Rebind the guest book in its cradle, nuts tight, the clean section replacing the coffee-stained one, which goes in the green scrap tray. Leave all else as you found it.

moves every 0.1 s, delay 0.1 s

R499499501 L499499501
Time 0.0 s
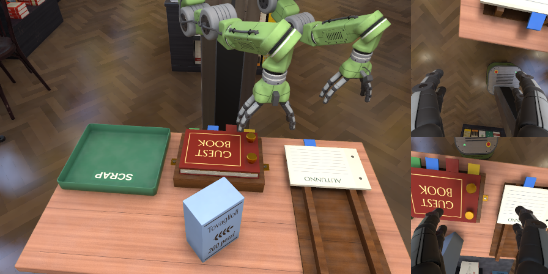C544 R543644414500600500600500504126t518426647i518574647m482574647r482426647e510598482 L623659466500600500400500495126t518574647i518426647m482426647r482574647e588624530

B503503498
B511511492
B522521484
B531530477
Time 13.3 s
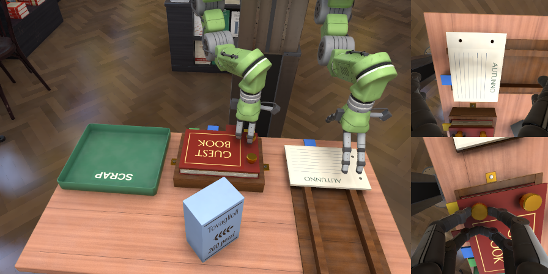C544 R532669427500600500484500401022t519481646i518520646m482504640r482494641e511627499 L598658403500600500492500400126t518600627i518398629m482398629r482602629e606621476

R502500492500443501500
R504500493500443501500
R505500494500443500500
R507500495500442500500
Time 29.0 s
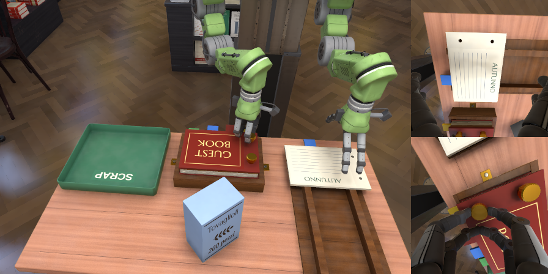C544 R532669428500600500456500410023t518481645i518520646m482505640r482495640e511631499 L598658403500600500492500400126t518600627i518398629m482398629r482602629e606621476

R499500500500496500500
R499500497500476500500
R499500494500454500500
R500500492500444500500
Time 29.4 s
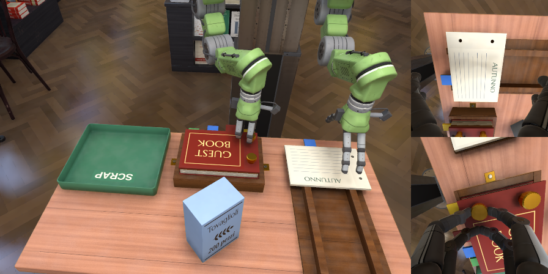C544 R532669427500600500481500402023t518481645i518520646m482505641r482495641e511630498 L598658403500600500492500400126t518600627i518398629m482398629r482602629e606621476

R502499492500443500500
R503499493499443500500
R505500494499443500500
R507500495499442501500e502488497
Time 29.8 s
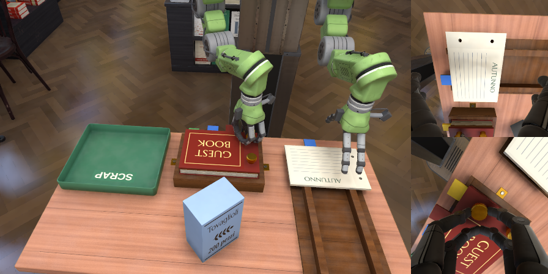C544 R533669424501600500562499422023t518481645i518520646m482505641r482495641e512626496 L598658403500600500492500400126t518600627i518398629m482398629r482602629e606621476

R508499497499442501500
R508500499500443500500
R508500500500443500500e502498497
R509499502499443500500e501502499
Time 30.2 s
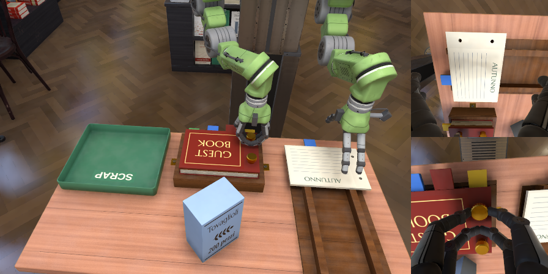C544 R536669422500600500600500498023t518481645i518520646m482505641r482495641e513621494 L598658403500600500492500400126t518600627i518398629m482398629r482602629e606621476

R508499504499442500500e501502501
R507500506500442501500e500501502
R506500507500443501500e500500503
R504500509500443500500e499501505
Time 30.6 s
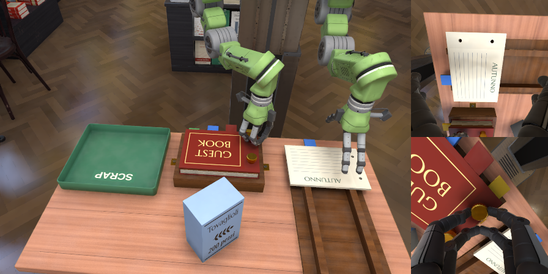C544 R540669423500600500565500576023t518481645i518520646m482505641r482495641e513622494 L598658403500600500492500400126t518600627i518398629m482398629r482602629e606621476

R502499510499442500500e498501507
R500500510499442500500e497502507
R499500510500443500500t501534481i499452468e497501507
R497499509500443500500i499452468e497500507
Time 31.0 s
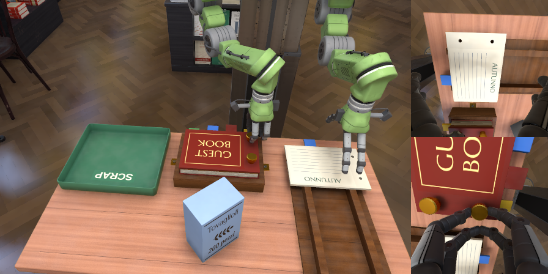C544 R541669427500600499484501599023t518481645i518520646m482505641r482495641e512622497 L598658403500600500492500400126t518600627i518398629m482398629r482602629e606621476

R495500508500442500500i499452468e497502507
R493500507499442500500i499452468e497501507
R492500505499443501500i499452468e497500507
R491500503500443501500i499452468e498500505
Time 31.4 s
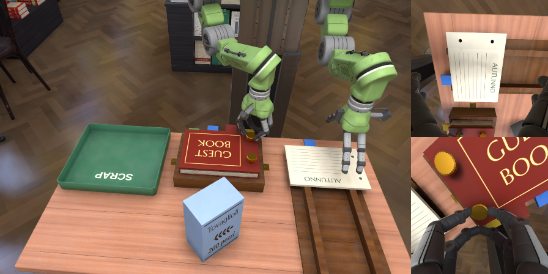C544 R538669430500600500414501551023t519481645i518520646m482505641r482495641e511622500 L598658403500600500492500400126t518600627i518398629m482398629r482602629e606621476

R491499502500442500500i499452468e498501503
R491499500500442500500i499452468e499500503
R492499498500446500500i499452468e499499501
R495498499500467500500t499534481i499452468
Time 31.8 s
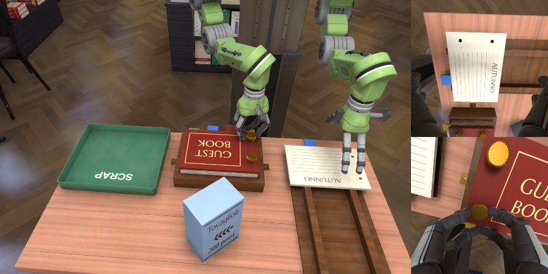C544 R535668431500600500405500467023t519481645i518520646m482505641r482495641e510622502 L598658403500600500492500400126t518600627i518398629m482398629r482602629e606621476

R498496500499488500500
R500495500
R500494501
Ri499452468
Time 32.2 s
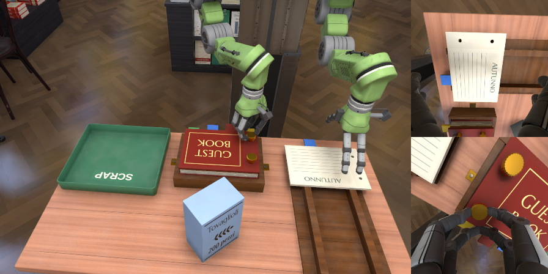C544 R534668430500600499414500449023t518481645i518520646m482505641r482495641e510622502 L598658403500600500492500400126t518600627i518398629m482398629r482602629e606621476

Ri499452468
Ri499452468
Ri499452468
R501498501500500500500i499452468
Ri498452468
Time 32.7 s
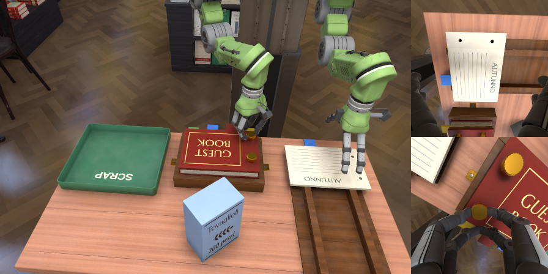C544 R534667430500600500414500449023t518481645i518520646m482505641r482495641e510621502 L598658403500600500492500400126t518600627i518398629m482398629r482602629e606621476

R500498501i498452468
Ri498452468
R500500501i498452468
R500502501i498452468
R500502501i498452468
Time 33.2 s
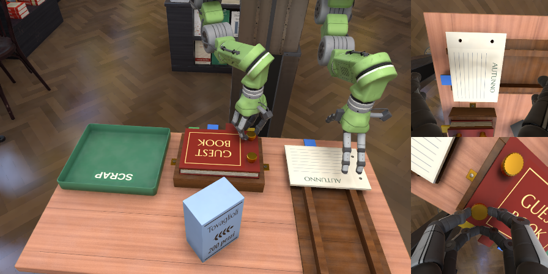C544 R534667430500600500414500449023t518481645i518520646m482505641r482495641e510621502 L598658403500600500492500400126t518600627i518398629m482398629r482602629e606621476

R500501500t500527487i498461478m500476484r500524484
Rt500510497i499485495m500491496r500509496
R499500501t500499500i500500501m500500501r500500501
Rt500499500i500501500m500501500r500499500
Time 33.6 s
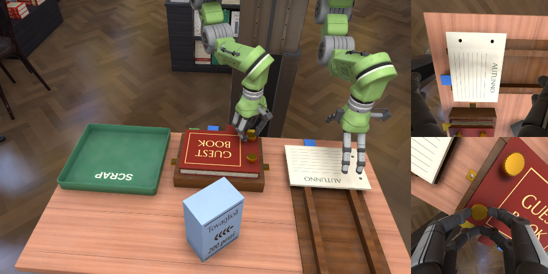C544 R534668430500600500414500449023t518480646i518520646m482505641r482495641e510622502 L598658403500600500492500400126t518600627i518398629m482398629r482602629e606621476

Rt500499500i500502500m500501500r500499500
Rt500499499i500502499m500501499r500499499
Rt500495500i500505500m500508501r500492501
Rt500491500i500507500m500515503r500484503
Ri500505501m500517504r500483504
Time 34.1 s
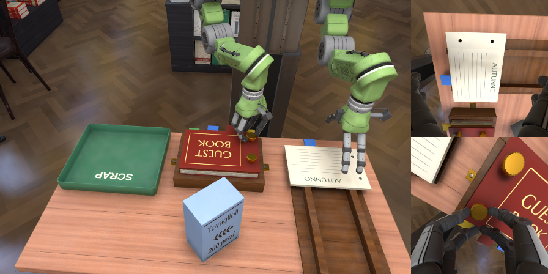C544 R534669430500600500414500449031t518477646i518523646m482509642r482492642e510622502 L598658403500600500492500400126t518600627i518398629m482398629r482602629e606621476

Rt500497500i500503500m500513503r500486503
R501499501500504500500t500502501m500508502r500492502
R504497500500524500500m500505501
R507495498500546500500r500498501
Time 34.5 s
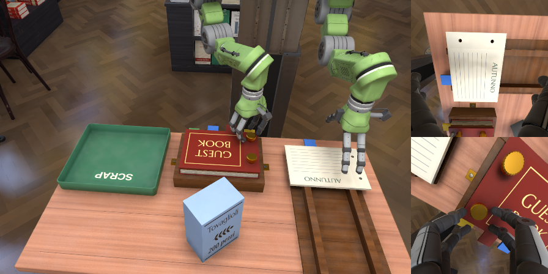C544 R534669430500600500413500451042t518470646i518528647m482525646r482475646e510622502 L598658403500600500492500400126t518600627i518398629m482398629r482602629e606621476

R507495496500556500500
R505496495500557499500r500499500
R504498497500558499500e503506493
R503499498500558500500e502501496
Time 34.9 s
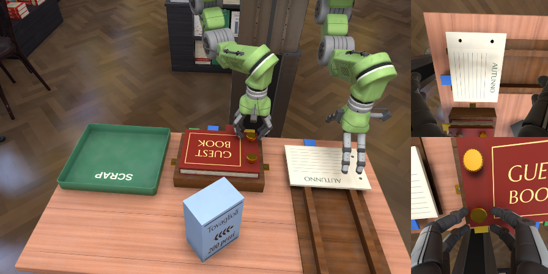C544 R537667428500600499404500526040t518472647i518528646m482528646r482473647e512626498 L598658403500600500492500400126t518600627i518398629m482398629r482602629e606621476

R502499499500557500500e502500496
R502499499500557499500e501500496
R501499498500558499500e501500496
R500499497500558500500e501500496
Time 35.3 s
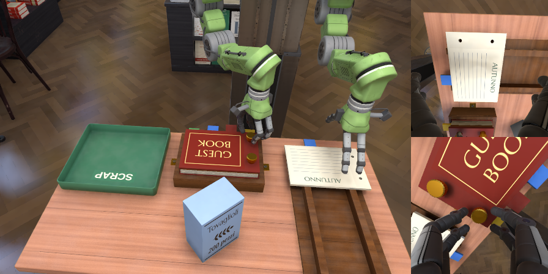C544 R538667427500600499458501591040t518472647i518528646m482528646r482472646e512626497 L598658403500600500492500400126t518600627i518398629m482398629r482602629e606621476

R500500497500557500500e501500496
R499500498500557499500e501500497
R498500498500558499500e501500497
R498499499500558500500
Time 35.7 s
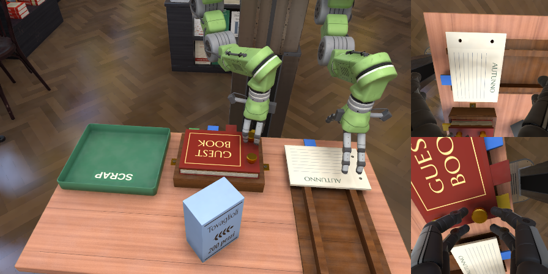C544 R538667426500600499543500590040t518472647i518528646m482528646r482472646e513626496 L598658403500600500492500400126t518600627i518398629m482398629r482602629e606621476

R497499499500557500500e500501498
R497500499500557499500e500498500
R497500500500557499500e499499500
R496500501500558500500e499501501
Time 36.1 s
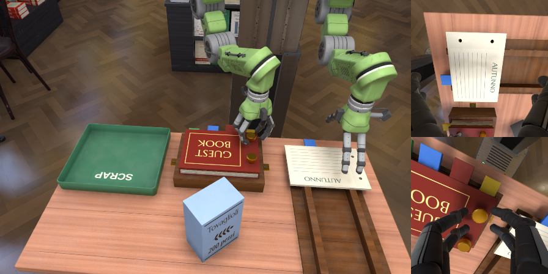C544 R537667425500600499597500525040t518472647i518528646m482528646r482472646e513626495 L598658403500600500492500400126t518600627i518398629m482398629r482602629e606621476

R496499502500558500500e499501501
R497499503500557499500e499500502
R497500503500557499500e499500503
R496501503500558499500e499501502
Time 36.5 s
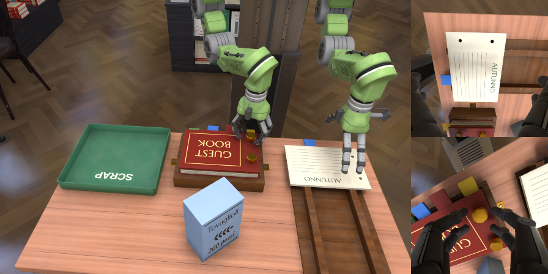C544 R535667425500600499581500441040t518472647i518528646m482528646r482472646e512627496 L598658403500600500492500400126t518600627i518398629m482398629r482602629e606621476

R494502504500558500500e499502503
R494502505500557500500e498502504
R495502507500557499500e498505505
R496502508500554499500t500503499i500498500m500498500r500502500
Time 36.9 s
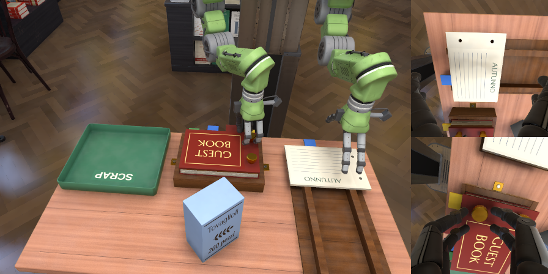C544 R533667426500600499507499400040t518472647i518528646m482528646r482472646e512627497 L598658403500600500492500400126t518600627i518398629m482398629r482602629e606621476

R498501506500533500500t500509499i500492500m500492500r500508500
R500500502500511500500t500512500i500489500m500489500r500512500
Rt500511500i500489500m500489500r500512500
R500500501500500500500t500502499i500497499m500497499r500503499
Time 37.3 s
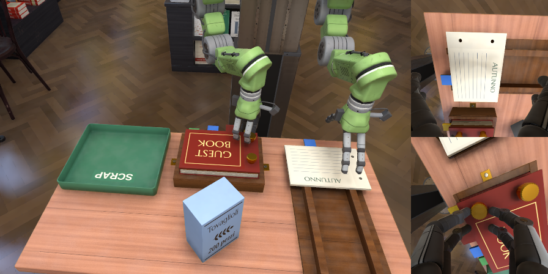C544 R532668428500600499457499410028t518479647i518523646m482522646r482478647e511630499 L598658403500600500492500400126t518600627i518398629m482398629r482602629e606621476

Rt500515493i500478491m500481492r500519491
Rt500528485i500461477m500466479r500534479
Rt500534480i500453469m500460472r500539472
Rm500471480r500528480
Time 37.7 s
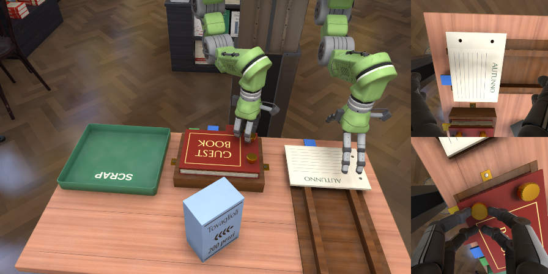C544 R532668428500600499457500410024t518480646i518520646m482506641r482495641e511630499 L598658403500600500492500400126t518600627i518398629m482398629r482602629e606621476

Rt500536479i500452469m500469479r500530479
Rt500535480r500530480
hold
R499500500500496500500r500530479
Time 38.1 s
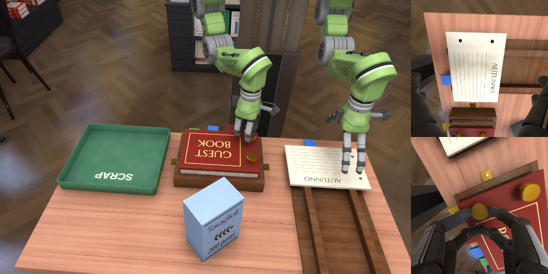C544 R532668428500600500457500410023t518482645i518520646m482505641r482496640e511630499 L598658403500600500492500400126t518600627i518398629m482398629r482602629e606621476

R499500497500476500500
R498500494500454500500
R500500492500445500500
R502499492499443501500
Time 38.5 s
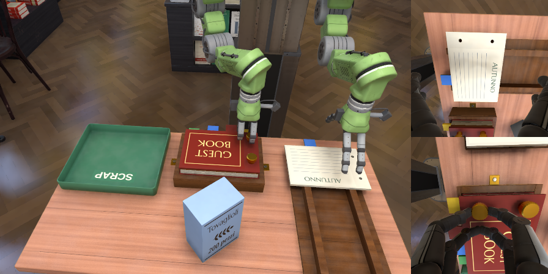C544 R532668426500600500502500400023t518482645i518520646m482505641r482496640e511629498 L598658403500600500492500400126t518600627i518398629m482398629r482602629e606621476

R503499493499442500500
R505500494500442500500e502487496
R507500495500443501500
R508500497499443500500
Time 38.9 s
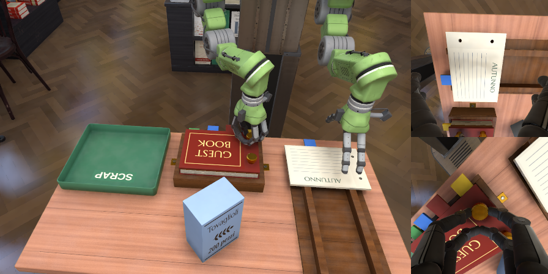C544 R533668423500600500578500437023t518482645i518520646m482505641r482496640e512624495 L598658403500600500492500400126t518600627i518398629m482398629r482602629e606621476

R509499499499442500500e502498498
R509500501499442500500e502502498
R509500503500443500500e502502499
R508500505500443501500e501501500
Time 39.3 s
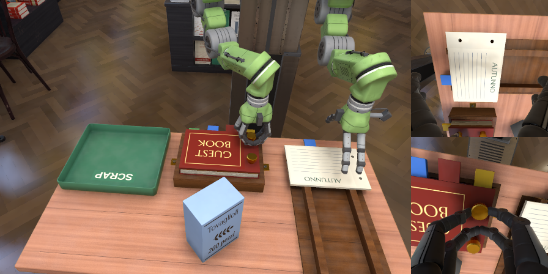C544 R537668422501600499598500520023t518482645i518520646m482505641r482496640e513622494 L598658403500600500492500400126t518600627i518398629m482398629r482602629e606621476

R507500506499442501500e500500502
R506500508500442500500e500501504
R504500509500443500500e499502505
R502500510500443500500e498501507
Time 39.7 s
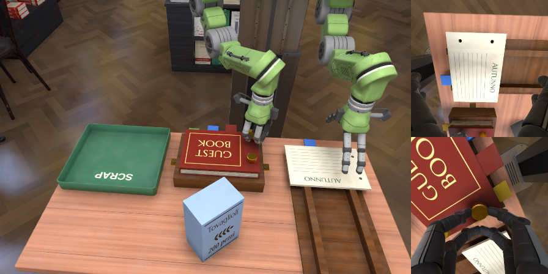C544 R540668424500600500548500588023t518481645i518520646m482505641r482496640e513622495 L598658403500600500492500400126t518600627i518398629m482398629r482602629e606621476

R500500510500442500500e497501508
R499500510499442500500e497501508
R497500509499443500500e497501508
R495500508500443500500e497501507
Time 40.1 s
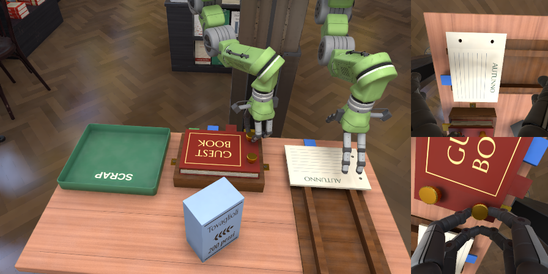C544 R540668428500600499463501593023t518482645i518520646m482505641r482496640e512622498 L598658403500600500492500400126t518600627i518398629m482398629r482602629e606621476

R493500507500442501500e497501507
R492500505500442501500e497501506
R491500504500443500500e498501505
R490499502500443500500e498501504
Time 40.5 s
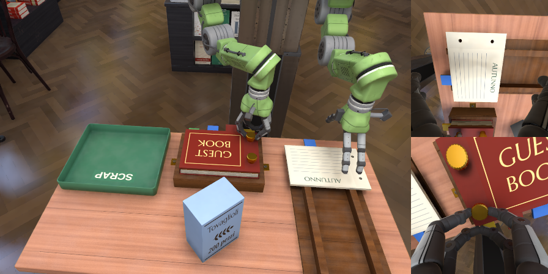C544 R538668431500600500405500531023t518482645i518520646m482505641r482496640e511622501 L598658403500600500492500400126t518600627i518398629m482398629r482602629e606621476

R490499500499442500500e499499503
R491499498499446500500e499499501
R495498499500467501500e500500499
R498496500500489501500e501500498
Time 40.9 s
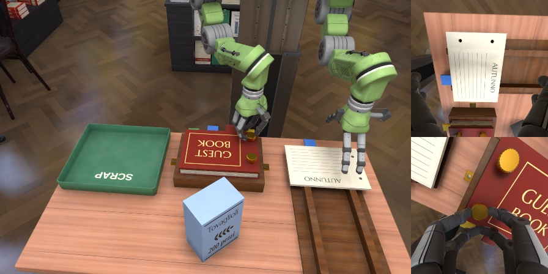C544 R534668430501600500412500453023t518481645i518520646m482505641r482496640e510622502 L598658403500600500492500400126t518600627i518398629m482398629r482602629e606621476

R500495500e500498499
R500495501e500498500
Re500499500
Ri499452468
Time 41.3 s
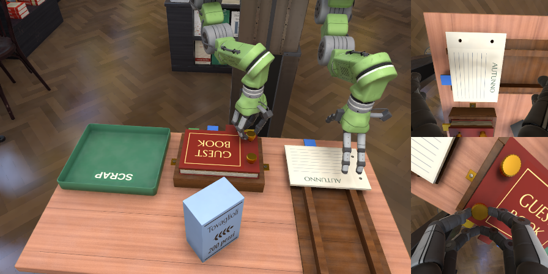C544 R534667430500600500414500450023t518482645i518520646m482505641r482496640e510622502 L598658403500600500492500400126t518600627i518398629m482398629r482602629e606621476

Ri499452468
Ri499452468
Ri499452468
Ri499452468
R500498501i499452468
R500490500500501500500i499452468
R501483496500505500500i498452468
R504483485500517500500i498452468
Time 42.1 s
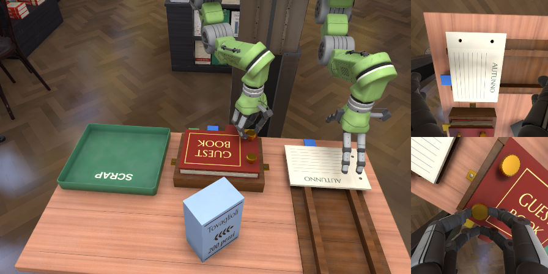C544 R534665430500600500413500450023t518482645i518520646m482505641r482496640e511621501 L598658403500600500492500400126t518600627i518398629m482398629r482602629e606621476

R506489473500529500500i498452468
R508495467500535499500i498452468
R508497465499537499500i498452468
R508498465499538500500i498452468e510500465
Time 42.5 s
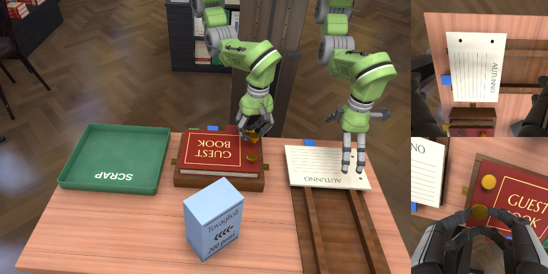C544 R536660420500600500401500486023t518482645i518520646m482505641r482496640e514620490 L598658403500600500492500400126t518600627i518398629m482398629r482602629e606621476

R508499466499539500500i498452468e510497467
R508499466499539500500i498452468e509496468
R507498465499538499500i498452468
R507498465499538499500i498452468
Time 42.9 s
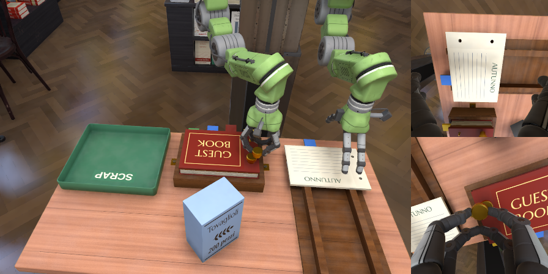C544 R540660404500600500410499543023t518482645i518520646m482505641r482496640e519619475 L598658403500600499492500400126t518600627i518398629m482398629r482602629e606621476

R508499465499538500500i498452468
R508500465499538500500i498452468
R508499465499538499500i498452468
R508499465499538499500i498452468
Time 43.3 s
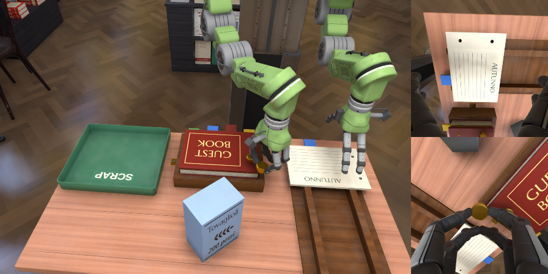C544 R543660388500600501448499586023t518482645i518520646m482505641r482496640e523618459 L598658403500600500492500400126t518600627i518398629m482398629r482602629e606621476

R507501467499537500500t501535481i498452468
R505510474498530500500i498452468
R504521482498521500500i498452468
R502527492499511500500i498452468
